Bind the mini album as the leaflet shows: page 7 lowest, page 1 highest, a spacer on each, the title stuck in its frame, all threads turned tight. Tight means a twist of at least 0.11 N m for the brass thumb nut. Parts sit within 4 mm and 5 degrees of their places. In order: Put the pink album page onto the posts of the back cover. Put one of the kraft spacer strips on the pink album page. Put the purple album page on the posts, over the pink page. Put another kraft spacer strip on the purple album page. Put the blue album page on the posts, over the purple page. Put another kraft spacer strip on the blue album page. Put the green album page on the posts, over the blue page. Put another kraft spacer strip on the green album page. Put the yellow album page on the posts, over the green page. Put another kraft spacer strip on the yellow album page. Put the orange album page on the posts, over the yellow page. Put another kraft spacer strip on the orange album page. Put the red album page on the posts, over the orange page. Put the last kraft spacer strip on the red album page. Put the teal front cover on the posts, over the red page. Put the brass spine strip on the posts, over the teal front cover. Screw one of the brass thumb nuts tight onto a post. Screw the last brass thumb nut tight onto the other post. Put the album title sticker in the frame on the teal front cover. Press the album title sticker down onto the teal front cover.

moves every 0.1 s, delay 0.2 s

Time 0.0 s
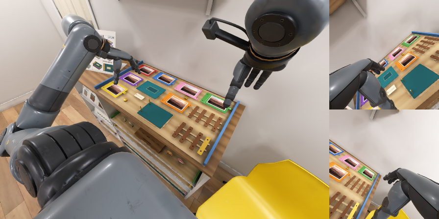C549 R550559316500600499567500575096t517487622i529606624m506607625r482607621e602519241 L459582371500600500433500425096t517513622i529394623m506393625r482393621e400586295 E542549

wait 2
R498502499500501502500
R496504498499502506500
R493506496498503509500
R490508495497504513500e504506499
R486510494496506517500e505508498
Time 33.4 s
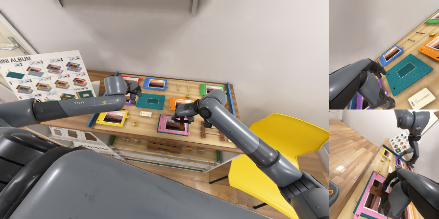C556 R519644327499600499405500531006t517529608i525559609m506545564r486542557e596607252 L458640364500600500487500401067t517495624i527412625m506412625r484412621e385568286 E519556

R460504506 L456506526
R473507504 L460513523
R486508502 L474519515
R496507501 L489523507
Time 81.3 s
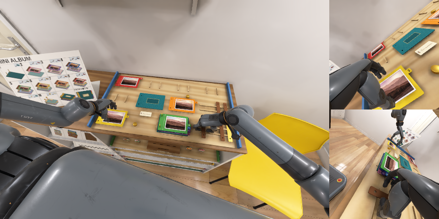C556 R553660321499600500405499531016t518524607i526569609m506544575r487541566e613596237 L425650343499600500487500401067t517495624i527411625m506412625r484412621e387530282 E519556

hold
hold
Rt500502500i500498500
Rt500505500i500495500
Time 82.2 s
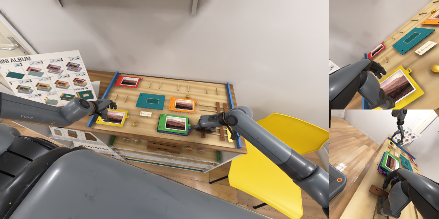C556 R553661321499600500405499531009t518528607i526564609m506544575r487541566e613597237 L425650343499600500487500401067t517495624i527411625m506412625r484412621e387530282 E519556

Rt500503500i500495500
Rt500499500i500499500
Rt500502499i500498498m500500499r500500499
Rt501504498i500496497m500500497r500500497
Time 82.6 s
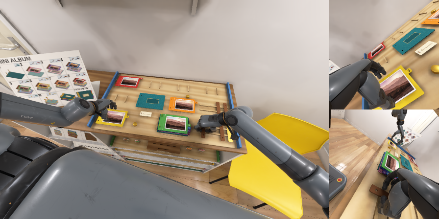C556 R553661321499600500405499531006t518529608i525560609m506544575r487541566e613597237 L425650343499600500487500401067t517495624i527411625m506412625r484412621e387530282 E519556

hold
Rt501506498i500495498m500500497r500500497
Rt501507498i500494498m500500497r500500497
Ri500493497m500500497
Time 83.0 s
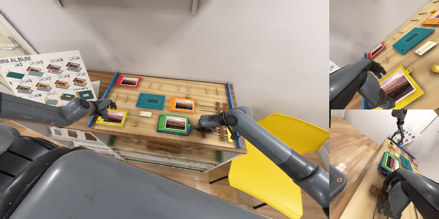C556 R553661321499600500405499531006t517529607i525559609m506544573r487541564e613597237 L425650343499600500487500401067t517495624i527411625m506412625r484412621e387530282 E519556

Rt501508497i499492496m500500497r500500497
hold
Rt501509497m500500497r500500497
R500500500
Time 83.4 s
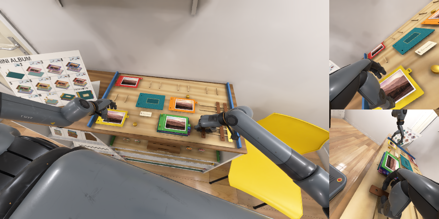C556 R553661321499600500405499531006t517529608i525559609m506544569r487541560e613597237 L425650343499600500487500401067t517495624i527411625m506412625r484412621e387530282 E519556

R500499500
R500498500m500500497r500501498
R500495500
R500492500
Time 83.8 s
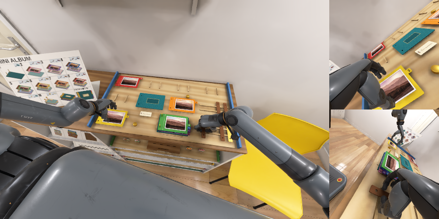C556 R553661321499600500405499531006t517529608i525559609m506544566r487541558e613597237 L425650343499600500487500401067t517495624i527411625m506412625r484412621e387530282 E519556

R500484500
R497476501
R486469503
R473467505
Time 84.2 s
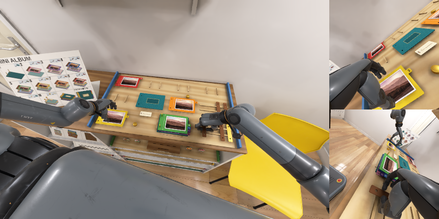C556 R553656321499600500405499531006t517529608i525559609m506544564r487542557e614595237 L425650343499600500487500401067t517495624i527411625m506412625r484412621e387530282 E519556

R460477507
R451491508
R448498509
R447500509
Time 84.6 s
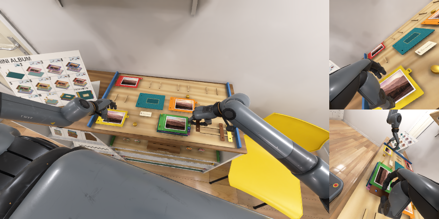C556 R539645324499600500405499531006t517529608i525559609m506544564r487542557e612595243 L425650343499600500487500401067t517495624i527411625m506412625r484412621e387530282 E519556

R447500508
R448500508
R448500509 L500500500
R450501508501500499500
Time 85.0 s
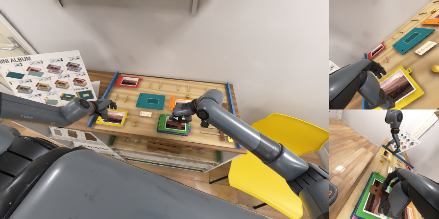C556 R516645327500600499405500531006t517529608i525559609m506544564r487542557e601600255 L425650343499600500487500401067t517495624i527411625m506412625r484412621e387529282 E519556

R459504507
R472507505
R486508502
R496507500500500501500
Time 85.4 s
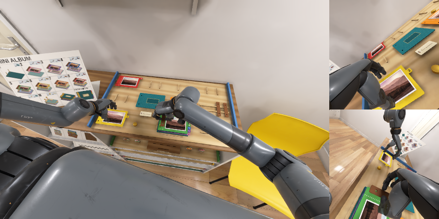C556 R497646331501600500405501531006t517529608i525559609m506544564r487542557e588603266 L425651343499600500487500401067t517495624i527411625m506412625r484412621e387530282 E519556

R500505500
hold
hold
R500500500
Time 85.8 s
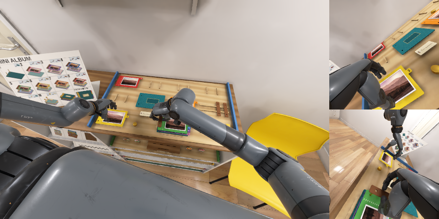C556 R494648331500600500405500531006t517529608i525559609m506544564r487542557e584604267 L425650343499600500487500401067t517495624i527411625m506412625r484412621e387530282 E519556

hold
hold
R500502500500501499500 L500505500
R500504500499501497500 L500511500
R499506500 L499514501
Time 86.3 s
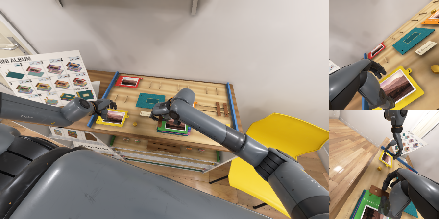C556 R495648331500600500405500531006t517529608i525559609m506544564r487542557e584604267 L425650343499600500487500401067t517495624i527411625m506412625r484412621e387530282 E519556

R499506500 L499513501
R500506500 L500509500
R501506500 L501505500
R501508499
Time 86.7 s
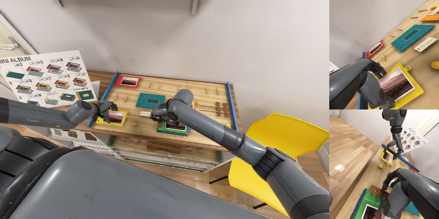C556 R495651331503600499405503532006t517529608i525559609m506544564r487542557e584604267 L425656343500600500487500401067t517495624i527411625m506412625r484412621e384537281 E519556

R500510499
R499510500 Lt501495500i500502500m500502500r500505500
R500510501 Lt501493500i500503500r500499500
R500507500 Lr500499500
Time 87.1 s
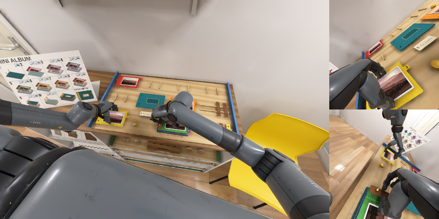C556 R494654331503600499405503531006t517529608i525559609m506544564r487542557e583605267 L425657343499600500487500401068t516496624i527411625m506412625r484412621e383538281 E519556

R500504500 Lm500503500r500504500
Lt500498500m500501500r500499500
R500501500 Lt500501500i500501500m500499500
Rt502509496m500501500r500501500
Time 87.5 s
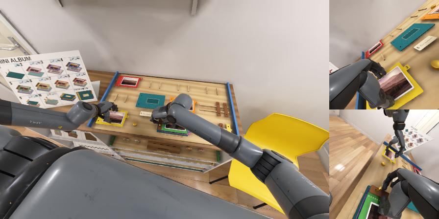C556 R494657331503600499405503531006t517529608i525559609m506544564r487542557e582606266 L425657343499600500487500401061t517491624i527413625m506413625r484413621e383538281 E519556

Lt500502500i500499500
hold
Rt501505498i500496498 Lt500497500i500503500m500504500r501508500
Rt500501500i500499500m500499500r500499500 Lt501492500i500506500m500506500
